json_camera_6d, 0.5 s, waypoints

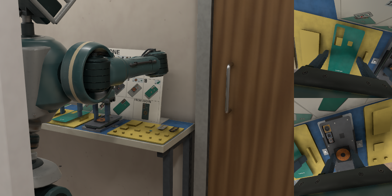R -187 82 1668, 1 97 25, 87 12 -48, 45. L -332 64 1765, 1 97 25, 87 12 -48, 88. Base. Camera 527, -1 -97 -25
{"right": {"position": [-0.187, 0.082, 1.668], "rotation": [0.494, -0.225, 0.840, 0.869, 0.116, -0.481], "gripper": 0.045}, "left": {"position": [-0.332, 0.064, 1.765], "rotation": [0.499, -0.223, 0.838, 0.867, 0.119, -0.484], "gripper": 0.088}, "base": [0.000, 0.000, 0.000]}

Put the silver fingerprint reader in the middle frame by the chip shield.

{"right": {"position": [-0.187, 0.080, 1.668], "rotation": [0.494, -0.225, 0.840, 0.869, 0.116, -0.481], "gripper": 0.060}, "left": {"position": [-0.332, 0.064, 1.765], "rotation": [0.499, -0.223, 0.837, 0.867, 0.119, -0.485], "gripper": 0.088}, "base": [0.000, 0.000, 0.000]}
